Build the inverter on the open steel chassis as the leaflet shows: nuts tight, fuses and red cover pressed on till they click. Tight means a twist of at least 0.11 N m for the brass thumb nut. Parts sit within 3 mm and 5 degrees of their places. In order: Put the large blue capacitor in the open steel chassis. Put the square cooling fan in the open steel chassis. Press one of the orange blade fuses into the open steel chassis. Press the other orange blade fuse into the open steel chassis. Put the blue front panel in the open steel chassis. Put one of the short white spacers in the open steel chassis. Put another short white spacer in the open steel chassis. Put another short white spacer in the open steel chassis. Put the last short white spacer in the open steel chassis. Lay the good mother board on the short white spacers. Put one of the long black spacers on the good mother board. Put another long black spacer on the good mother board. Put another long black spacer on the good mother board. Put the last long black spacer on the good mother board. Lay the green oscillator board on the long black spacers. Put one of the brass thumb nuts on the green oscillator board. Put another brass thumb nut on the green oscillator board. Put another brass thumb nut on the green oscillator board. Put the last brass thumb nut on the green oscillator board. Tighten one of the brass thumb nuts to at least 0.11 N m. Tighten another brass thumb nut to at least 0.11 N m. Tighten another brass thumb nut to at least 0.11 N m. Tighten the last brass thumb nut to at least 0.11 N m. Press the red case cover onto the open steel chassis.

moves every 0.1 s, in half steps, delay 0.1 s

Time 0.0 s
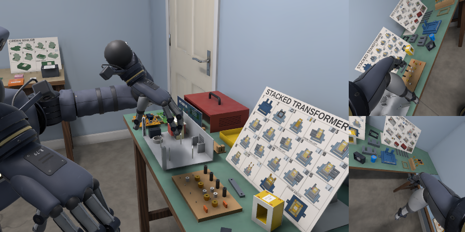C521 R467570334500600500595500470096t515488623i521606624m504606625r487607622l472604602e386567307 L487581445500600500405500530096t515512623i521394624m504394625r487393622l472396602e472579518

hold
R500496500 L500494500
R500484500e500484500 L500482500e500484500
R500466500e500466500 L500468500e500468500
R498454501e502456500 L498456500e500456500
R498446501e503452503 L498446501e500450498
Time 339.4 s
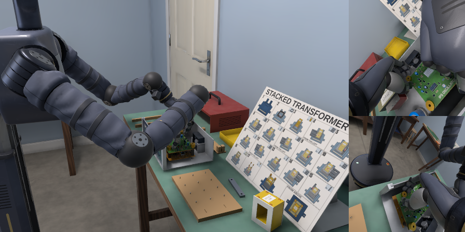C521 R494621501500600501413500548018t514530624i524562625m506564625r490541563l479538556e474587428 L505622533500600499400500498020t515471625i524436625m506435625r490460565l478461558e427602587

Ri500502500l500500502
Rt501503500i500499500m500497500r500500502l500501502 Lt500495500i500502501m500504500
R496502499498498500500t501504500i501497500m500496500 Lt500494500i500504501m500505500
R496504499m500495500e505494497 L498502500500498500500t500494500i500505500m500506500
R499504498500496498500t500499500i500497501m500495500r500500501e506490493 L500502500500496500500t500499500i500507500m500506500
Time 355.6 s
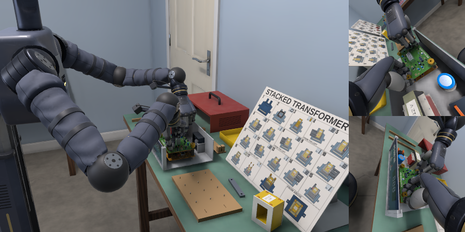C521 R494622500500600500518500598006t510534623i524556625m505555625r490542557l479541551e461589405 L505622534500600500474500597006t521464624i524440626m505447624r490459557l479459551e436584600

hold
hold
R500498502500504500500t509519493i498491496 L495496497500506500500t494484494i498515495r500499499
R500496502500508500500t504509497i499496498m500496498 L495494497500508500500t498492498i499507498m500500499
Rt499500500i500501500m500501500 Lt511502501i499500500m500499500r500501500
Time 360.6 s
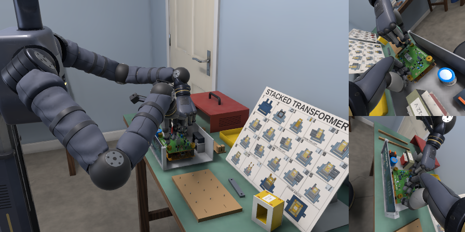C521 R494615500500600500529500596020t515529624i524564625m506564625r490540566l479539559e462588405 L505622533501600499485501599000t507459621i524441626m506451622r490457556l478459551e438580600

L492494500501506502500t499502500i499499500m500498501
Lt500503500i499498499m500497500
L492494500t501504500i500497499m500496500
L492494500500498500500t503507501i500496499m500489500r500501502l500501501
L494496499502474500500t505507502m500486501r500501504l501503503
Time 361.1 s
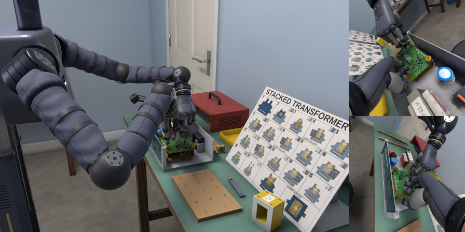C521 R494615501500600500529500596020t515529624i524564625m506564625r490540566l479539559e462588405 L505621534500600500488500599007t507464621i523437625m506447623r490457556l478459551e439580599

L494498499502436500500t506505502i500499500m500486502l500502505
L498498500502412500500t505503502m500494502r500501506
L500498500500408500500m500500501l500500502
L500500500498406500500r500501505l501500502
L500500500500404500500t501500500m500502500r500500502
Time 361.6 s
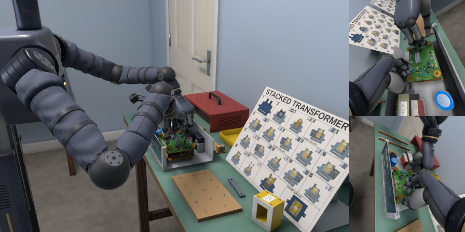C521 R494615501500600500529500596020t515529624i524564625m506564625r490540566l479539559e462588405 L504621533500600501429499570021t514470624i523435625m506434625r490460564l478461556e432582605

L500500498500402500500r500500502l500500502
L502500499500402498500i501501500l500500502
L502500500502420499500
L500504500502460500500
L498508500l500500501
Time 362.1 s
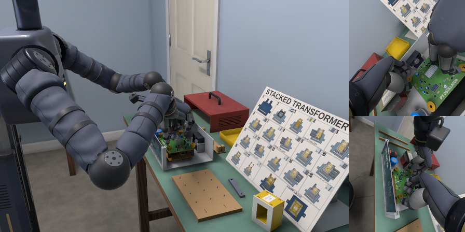C521 R494615500500600500529500596020t515529624i524564625m506564625r490540566l479539559e462588405 L505621533501600500400501497020t515471624i524436625m506436625r490460566l479461559e432591597

hold
hold
hold
hold
L500500500500498500500t500496500i500504500m500505500
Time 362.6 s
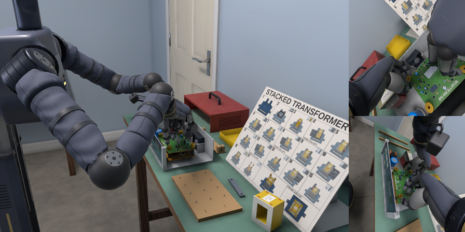C521 R494615500500600500529500596020t515529624i524564625m506564625r490540566l479539559e462588405 L505622533500600500400500496020t515470624i524436625m506436625r490460566l478461560e433591596

L500502500500494500500
L500502500500494500500t500498500i500505500m500505500
L500502500500496500500t501501500i500505500m500505500
L502500500500500500500i500505500m500505500
L502500500500510500500i499505500m500506500
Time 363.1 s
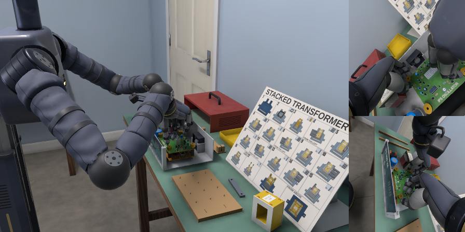C521 R494615500500600500529500596020t515529624i524564625m506564625r490540566l479539559e462588405 L505622533500600500400500493013t515470625i524442625m506442626r490460566l478461560e433592595

L500500500500546500500t501493498i499501499m500502498
L498500501500584500500t501484496i499503498m500504497r500500497l501499498e487466554
L498500501500598500500t501477492i498507496m500507495
L498498500498594500500i498510496r500500497l501500497e503452540
L500498498498562500500t497480493i498512496m499508496r500500497l500500498
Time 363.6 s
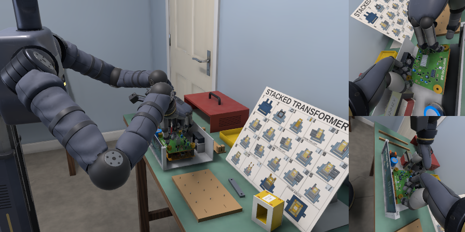C521 R494615501500600500529500596020t515529624i524564625m506564625r490540566l479539559e463588405 L504622534500600501414499551008t520466624i524441625m506445624r490460564l479460558e431586604

Lt494482493i498514495r500500497l500500498
L499496498498504500500t491481493m500505498r500500497l500500498
Li497512495r500500497l501499498
L500498498
L500498498500502500500t491481493r500499497l500499498
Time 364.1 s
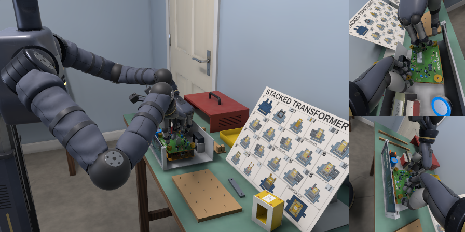C521 R494615501500600500529500596020t515529624i524564625m506564625r490540566l479539559e463588405 L505622533500600500425500566007t521466624i525443625m506446624r490460559l479460554e432582607

L500498498500514500500
L500498498500528500500t490481493i497511496l500500498
L500498500500534500500
L501500502500532500500t490480492i498507497m500508496r499499499l500499499
L502500500500522500500e508488500
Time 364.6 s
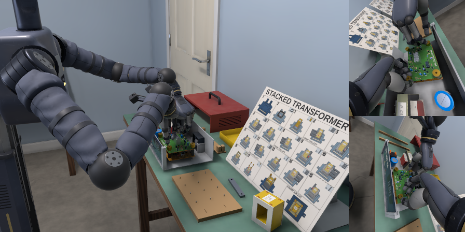C521 R494615501500600500529500596020t515529624i524564625m506564625r490540566l479539559e462588405 L504622533500600500440500580007t515466624i524444625m506445625r490459557l479459552e433580606

Lt497481493i497510496r499499499l500499499
hold
hold
L500498500500504500500t498489496i499506498m500504498
L500496500500506500500t500499500i500501500m500501500
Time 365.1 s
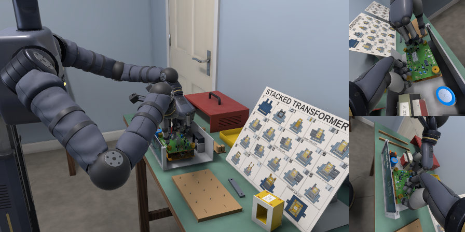C521 R494615501500600500529500596020t515529624i524564625m506564625r490540566l479539559e463588405 L505622533500600500445500584008t513467624i524443625m506445625r490458556l478458551e434579606

L500496500500506500500t500501500i500499500m500499500
L498496500500502500500t500502500i500498500m500497500
L498496500t500503499i500497499m500496499
L498496500500496500500t500504500i500495500m500492500r500501502l500501501
L498490500500494500500t501503500m500493500r501503503l501503503
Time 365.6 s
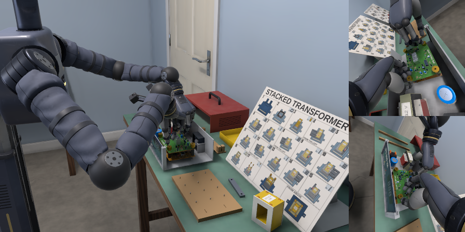C521 R494615501500600500529500596020t515529624i524564625m506564625r490540566l479539559e463588405 L505621533500600500447500585015t514470624i524439625m506441625r490458556l478458551e434579606

L500486502t501500500r500501506l500501504
L500490502t501499500m500499500r500500504l500501503
Lr500500503l500499504
Lr500500502l501501504
Lr500500502l501501504
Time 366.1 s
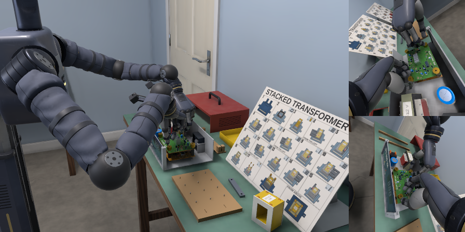C521 R494615500500600500529500596020t515529624i524564625m506564625r490540566l479539559e463588405 L504619533500600500445500584021t515471624i524436625m506435625r490460562l478460556e434578607

R500498500500498500500m500501500 L500496500500498500500r500500502
R504488501500494500500 L498480500i499499500r500500502
R508482502500488500500 L495466497500494500500r500500502
R516488504500474500500 L483472494500480500500
R526498504500458500500 L469490491502466500500
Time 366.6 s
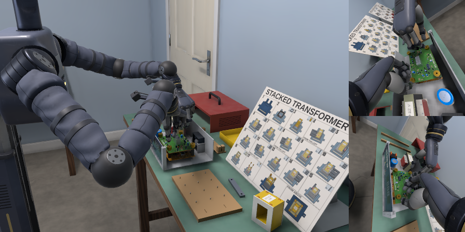C521 R495612501500600500522500598020t515529624i524564625m506565625r490540566l479539559e464587406 L503614533500600500442500581021t515471624i523435625m506435625r490460565l479461560e434576607

R534506506500448500500 L458504486502454500500
R537508507500444500500 L453508482500448500500
R537506507500442500500 L450508484500446500500
R537506507500440500500 L452506484500446500500
R537506507500440500500 L459504484500452500500
